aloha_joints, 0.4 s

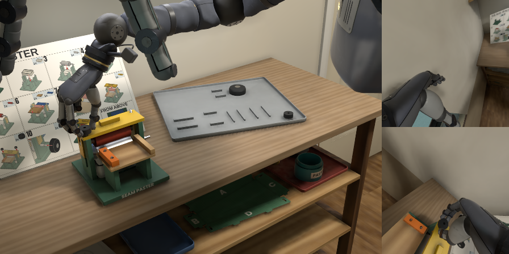R joints 56 27 -63 75 63 -55 -7, 637 -86 152, 0 0 -100, 70 72 0, 20, tips 14 29 124, 24 63 126, 6 64 125, -10 40 63, -21 40 57. L joints 10 83 36 112 88 -101 18, 397 463 514, 0 0 -100, -100 0 0, 96, tips 15 12 123, 21 -106 124, 4 -106 125, -13 -107 122, -28 -104 102. Torso joints 810. Base. Camera 282 738 619, 12 -87 -48, -99 -12 -4
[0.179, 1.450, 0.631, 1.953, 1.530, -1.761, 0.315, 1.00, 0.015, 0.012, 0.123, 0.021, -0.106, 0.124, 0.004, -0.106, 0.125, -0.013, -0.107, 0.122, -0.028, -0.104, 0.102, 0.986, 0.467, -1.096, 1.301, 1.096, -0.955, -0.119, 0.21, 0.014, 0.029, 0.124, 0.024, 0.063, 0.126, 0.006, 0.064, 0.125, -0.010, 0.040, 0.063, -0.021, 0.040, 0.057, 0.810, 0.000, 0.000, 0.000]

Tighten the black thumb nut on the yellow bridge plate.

[0.179, 1.446, 0.634, 1.954, 1.528, -1.764, 0.313, 1.00, 0.015, 0.012, 0.123, 0.021, -0.106, 0.124, 0.004, -0.106, 0.125, -0.013, -0.107, 0.122, -0.028, -0.104, 0.102, 0.911, 0.385, -1.073, 1.450, 0.456, -1.246, 0.884, 0.05, 0.017, 0.043, 0.120, 0.022, 0.055, 0.123, 0.006, 0.055, 0.121, -0.010, 0.040, 0.059, -0.021, 0.040, 0.054, 0.810, 0.000, 0.000, 0.000]
